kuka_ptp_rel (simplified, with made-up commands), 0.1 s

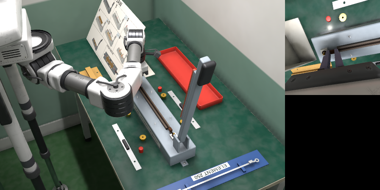R joints 57 95 -91 130 -87 85 -117, 607 52 87, 0 1 -100, 17 -99 -1, 14. Torso joints 575. Base. Camera 359 -1028 1055, 17 71 -69, 96 -27 -3

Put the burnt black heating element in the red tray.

PTP_REL {A1 -0.31, A2 0.64, A3 0.47, A4 0.14, A5 0.38, A6 0.53, A7 0.46}
GRIP(8.3)
